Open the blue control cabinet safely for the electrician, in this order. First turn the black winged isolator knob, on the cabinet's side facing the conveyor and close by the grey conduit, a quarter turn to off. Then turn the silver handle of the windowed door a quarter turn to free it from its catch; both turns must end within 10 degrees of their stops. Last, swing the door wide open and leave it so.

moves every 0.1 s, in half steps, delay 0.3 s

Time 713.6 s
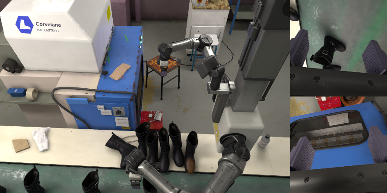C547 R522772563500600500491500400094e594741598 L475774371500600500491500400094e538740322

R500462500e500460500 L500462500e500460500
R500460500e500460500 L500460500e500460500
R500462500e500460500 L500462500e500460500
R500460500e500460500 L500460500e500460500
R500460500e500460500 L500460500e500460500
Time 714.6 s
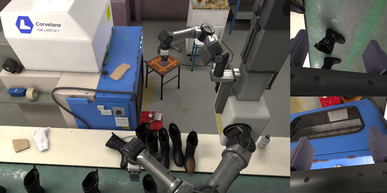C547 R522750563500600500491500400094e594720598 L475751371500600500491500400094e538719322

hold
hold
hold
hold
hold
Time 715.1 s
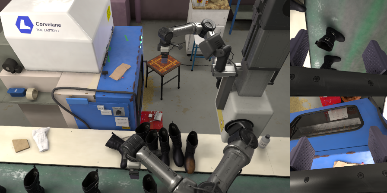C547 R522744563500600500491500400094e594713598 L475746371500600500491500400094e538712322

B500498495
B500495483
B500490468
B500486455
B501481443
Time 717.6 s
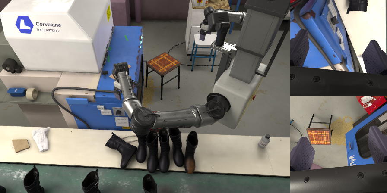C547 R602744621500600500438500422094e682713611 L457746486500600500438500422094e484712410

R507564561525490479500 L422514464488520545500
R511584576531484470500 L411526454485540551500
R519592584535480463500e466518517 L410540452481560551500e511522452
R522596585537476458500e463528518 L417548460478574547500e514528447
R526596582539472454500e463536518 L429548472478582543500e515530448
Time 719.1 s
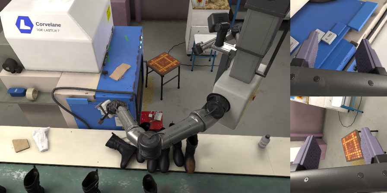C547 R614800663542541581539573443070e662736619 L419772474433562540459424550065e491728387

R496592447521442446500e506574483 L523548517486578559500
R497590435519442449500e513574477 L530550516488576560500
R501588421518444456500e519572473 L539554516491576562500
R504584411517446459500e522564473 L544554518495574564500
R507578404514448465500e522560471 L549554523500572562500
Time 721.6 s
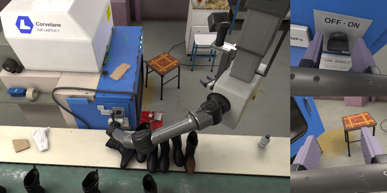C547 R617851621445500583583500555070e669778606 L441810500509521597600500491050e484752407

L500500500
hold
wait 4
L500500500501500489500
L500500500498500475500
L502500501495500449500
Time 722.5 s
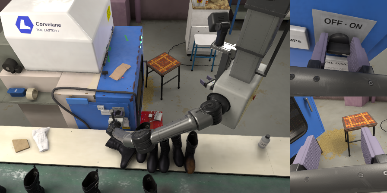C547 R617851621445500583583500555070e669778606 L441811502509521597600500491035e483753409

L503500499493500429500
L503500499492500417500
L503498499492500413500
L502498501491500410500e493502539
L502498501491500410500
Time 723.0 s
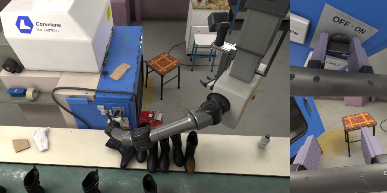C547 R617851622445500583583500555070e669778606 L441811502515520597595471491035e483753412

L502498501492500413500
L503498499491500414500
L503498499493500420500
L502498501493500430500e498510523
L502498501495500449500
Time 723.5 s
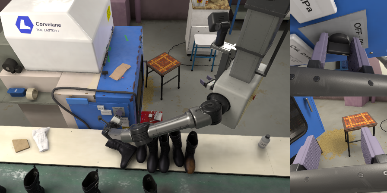C547 R617851622445500583583500555070e669778606 L442810502527509596542409496035e481754420

L500498500497500468516
L500498500498500486500
hold
hold
hold
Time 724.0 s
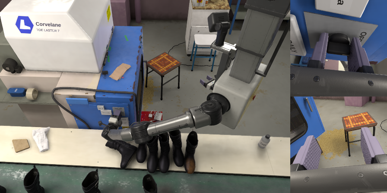C547 R617851621445500583583500555070e669778606 L442810502529500596499400500035e481757425

hold
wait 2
L496498485500500500518
L492492465
L486470440
L484442429e503466431
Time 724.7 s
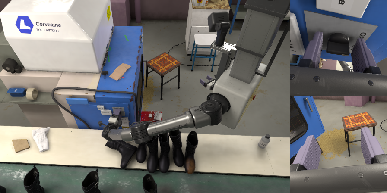C547 R617851621445500583583500555070e669778606 L442810502529500596497400501051e481757425

L488412435e504448420
L495396454e509434423
L504394473e511432434
L507406485
L507432494
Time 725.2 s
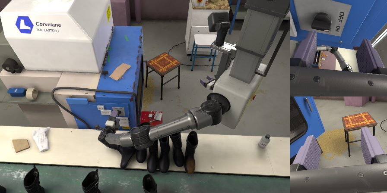C547 R617851621444500583583500556070e669778606 L439799488529500596497400501069e482750411

L503458497
L503480499
hold
hold
hold
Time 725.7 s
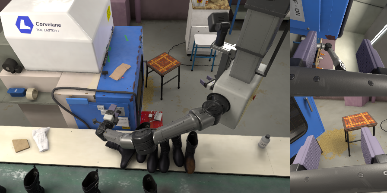C547 R617851621445500583583500555070e670778606 L440778484529500596497400501069e485738399

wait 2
B502497504
B506491512
B511484521
B515476529
B519469537
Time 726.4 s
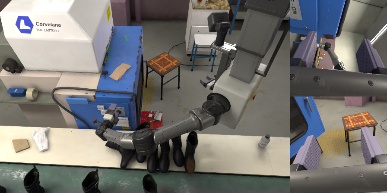C547 R616852622444500583583500556070e669778607 L440777483529500596497400501069e485738399

B522462544
B524456551
B525449557
B526443562
B526438566
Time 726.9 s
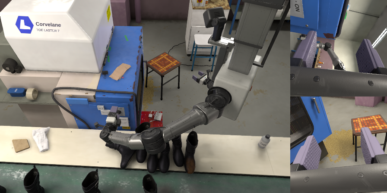C547 R600851638434500575575500566070e656778627 L442777479516500599497400500069e496738400

B524434569
B521430571
B518428571
B514427571
B510428571
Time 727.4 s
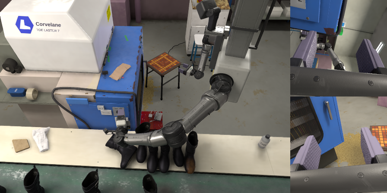C547 R569851664418500558558500582070e627778665 L453777473493500600497400500069e522738408

B506431569
B502435565
B499440560
B497446554
B495453548
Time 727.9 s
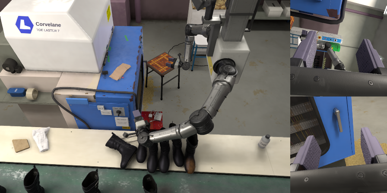C547 R540851685407500536536500593070e594778700 L475777470468500595497400499069e558738424

B494460541
B495468534
B496476526
B496484517
B497492509
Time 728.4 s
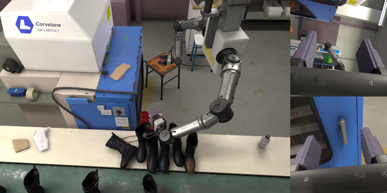C547 R522851693402500519519500598070e571778719 L497778471452500588497400498069e587738441

hold
hold
hold
hold
hold
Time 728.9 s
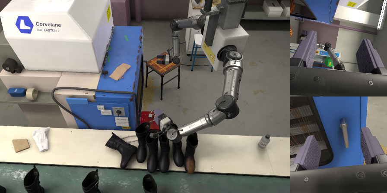C547 R519851694401500514514500599070e564778723 L503778471448500586497400498069e596738447

hold
hold
R492510503500500500466 L503496512499504502500
R484524506 L509490533497510503500
R466544511500498500500 L515482562495520506500
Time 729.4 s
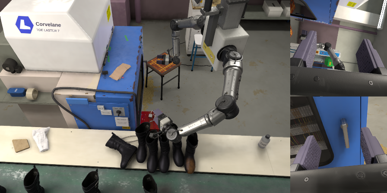C547 R518851694401500514514500599070e565778723 L503777471448500586497400498069e596738447

R451560515500496500500 L523474588490530511500
R436564519500496500500 L532472612487538514500e489476504
R430560518499496497500 L541472627484544517500e482472505
R424548516 L547476632483548518500e473472510
R425534514501498498500 L548482630482550520500e465474514
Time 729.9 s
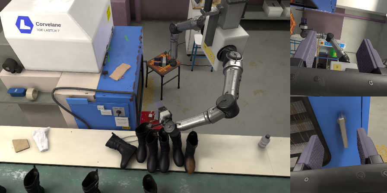C547 R510861697401499512512500599054e563783718 L506773485463502593503400503069e596736447

R434520509500498500500 L551490627478552523500e458476518
R446512506500498500464 L553494624475554526500e452470524
R464506506 L552502617474554528500e441464532
R479502503 L550506611473556529500
R490500502 L543512606472558531500
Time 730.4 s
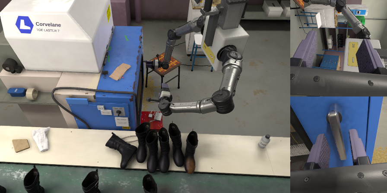C547 R494871700400499510510500600036e558792707 L517769515499514599522403514069e589729450

R497500501498500499500 L536516598471558533500
R500500496488500501500 L526520591470558537500e418452572
R500498491475500502500 L517522587470558541500e416446587
R499496484452500504500 L502522582469556543500e419442599
R499494478433500507500 L487522580471554544500
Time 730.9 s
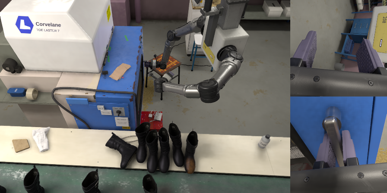C547 R488871701400500509509500600015e557793704 L529771544538542582555418517069e572720461

R498490475420500507500 L470520579470554546500
R498486475415500507500 L457518579471552548500
R498480477414500509500e499488511 L445512580473550549500e450452631
R498478479414500509500e498486514 L435506582476546551500e462454634
R499474484414500509500e502484519 L426500585476542551500e474460633
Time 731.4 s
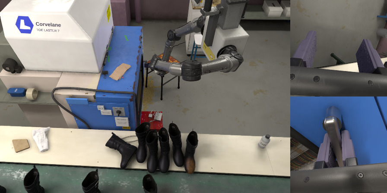C547 R488870696400500509508551586014e557793705 L527777567546580538587452496069e551707487

R499474488417500508500e508484521 L424494584480538548500e483470627
R500474491424500507500e508484521 L432490576483530541500
R500476496433500507500e507484519 L442488564489522534500
R501482498450500503500 L460490543494514523500
R500488500468500503500 L475492526496508514500
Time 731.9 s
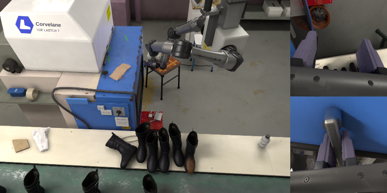C547 R487865691400500509503593536014e558790709 L511778586518598508594485469069e541696521

L489498510497504505500
R500498500494498499500
hold
hold
R507498499497500501500
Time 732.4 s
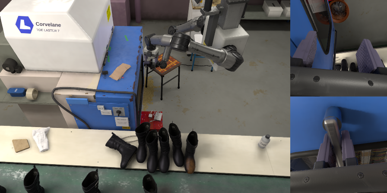C547 R487861691400500509500600500014e559788711 L501776597500600500590499457069e541694535

R519500498500502500500 L499500502
R537500495500506500500
R556500493500508500500
R577500487500512500500
R590500482500514500500
R596500478500516500500e525512507
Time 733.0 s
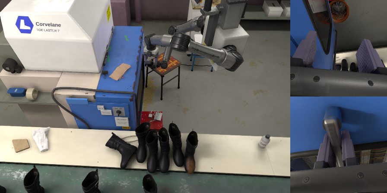C547 R490861690401500511500600500014e561788712 L501776597500600500590500457069e541694535

R596500474500516500500e522516501
R595500471500516500500e524522496
R594500469500516500500e528526491
R593500466500516500500e540532490
R587500463500514500500e557538491 L498504499499500502480
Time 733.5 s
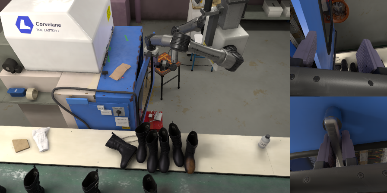C547 R514861686403500525500600500014e567791715 L501776597501600500591499457069e541694535

R575500466500512500500e565538493 L498518499
R560500470500510500500e561532493 L500536500
R541500479500506500500e545522494 L498558499502500501500
R524500487500504500516e528512496 L497570501
R510500493 L498560499
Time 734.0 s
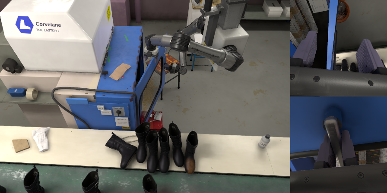C547 R536861678408500538500600500014e579799713 L501776597500600500590500457069e541695535

R502500496500498500524 L499538502500498500472
L498518499
L500506500
R500500500500500500500
hold
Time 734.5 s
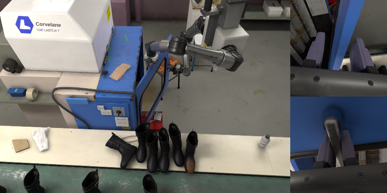C547 R544861674410500543500600500017e586803711 L501791597500600500591500458040e538703537

hold
R502500501500500500540
R517500501500500500540e518502504
R536500503500500500540e539504507
R568500516500500500540e568500516
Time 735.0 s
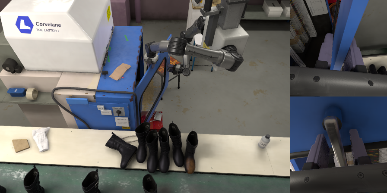C547 R543861674409500543500600500038e586803712 L501792597500600500591500458021e538703537

R589498532500500500540e588490525 L503500499500502500500
R599498552500500500540e597478534 L505500498
R596496569500500500533e593468537 L513500495500506500500
R588494581e589458537 L526500488500510500500
R580492583e582452533 L539500478500516500500
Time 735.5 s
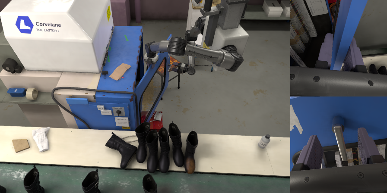C547 R558861679410500543500600500066e598802715 L501792597500600500591500457021e538703537

R569494580e569454527 L559500468500522500500
R560496570e556460522 L571500456500528500500
R540496552e538472513 L578500446498534499500
R524498533e523482508 L577500439498536499500
R509500513e512492503 L575502433500536500500
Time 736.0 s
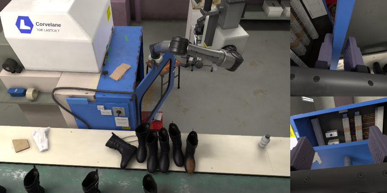C547 R578859700409500542500600500094e620792724 L510792592499600501584501446022e539699533

L571502427500536500500
R501500498 L567502421498536499500e521496417
L562502418498536499500e519518397
L556500418500536500500e524530386
L550500415500536500500e531542380
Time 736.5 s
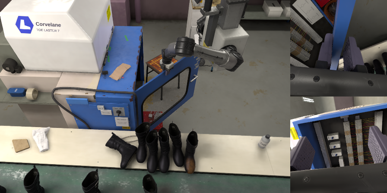C547 R583859706409500542500600500094e626788726 L530792576499600501563501423022e544691519

L543502412498534499500e542554372
L538502408498534499500e554558373
L532502407500534500500e567552383
L528500407500534500500e578552388
L519502416498532499500e575550405
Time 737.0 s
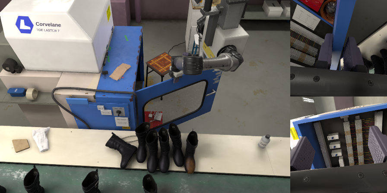C547 R583859706410500543500600500094e626788726 L543792554499600500536501407022e552699490

L514502427498528499500e571548423
L507502442500522500500e561532444
L504500453500516500518
L502500468498510499500
L500500485500506500500
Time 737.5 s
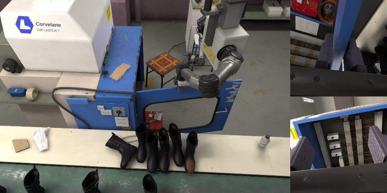C547 R583859706410500543500600500094e626787725 L549793532499600501508501400021e571713463

L499500497
hold
hold
hold
hold
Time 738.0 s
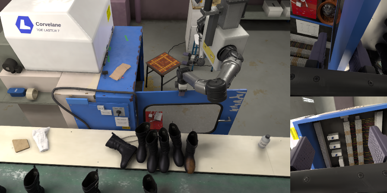C547 R583859706410500543500600500094e626787725 L549793527499600501501501400039e579715457

L500484500500500500540
L500464500500502500540
L501434498500502500540
L501414498498500499540
L500408500498500499540e529450498
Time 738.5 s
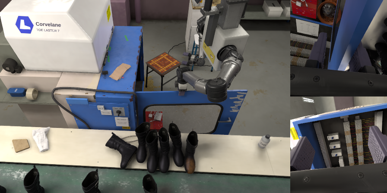C547 R583859706410500543500600500094e626787725 L549790527499600501501501400039e579714457

L500416500499500497536e526454501
L500438500
L500462500500500500500
L500484500
L500494500
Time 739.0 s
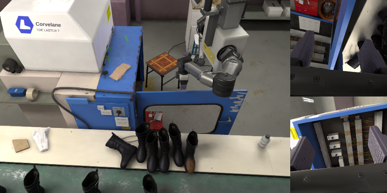C547 R583859706410500543500600500094e626788726 L549771526500600500501500400076e586704456

hold
hold
hold
hold
hold
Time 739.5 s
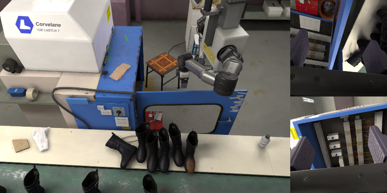C547 R583859706410500543500600500094e626788726 L549766526500600500501500400094e588702456

hold
hold
hold
hold
hold
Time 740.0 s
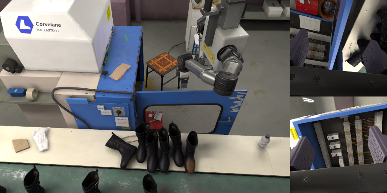C547 R583859706410500543500600500094e626788726 L549766526500600500501500400094e588702456

done
